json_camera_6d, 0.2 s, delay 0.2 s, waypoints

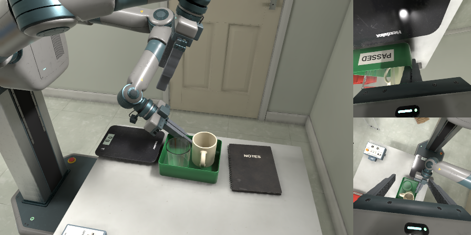R -37 -119 756, -38 74 55, -1 -60 80, 115. L 43 82 994, 77 59 26, 20 -60 78, 3. Camera 700, 0 -80 -60
{"right": {"position": [-0.037, -0.119, 0.756], "rotation": [-0.924, -0.303, -0.235, -0.008, -0.596, 0.803], "gripper": 0.115}, "left": {"position": [0.043, 0.082, 0.994], "rotation": [-0.610, 0.547, 0.573, 0.197, -0.596, 0.779], "gripper": 0.003}}

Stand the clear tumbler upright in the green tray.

{"right": {"position": [-0.037, -0.119, 0.756], "rotation": [-0.926, -0.298, -0.234, -0.011, -0.596, 0.803], "gripper": 0.115}, "left": {"position": [0.042, 0.085, 0.996], "rotation": [-0.609, 0.555, 0.566, 0.197, -0.586, 0.786], "gripper": 0.000}}
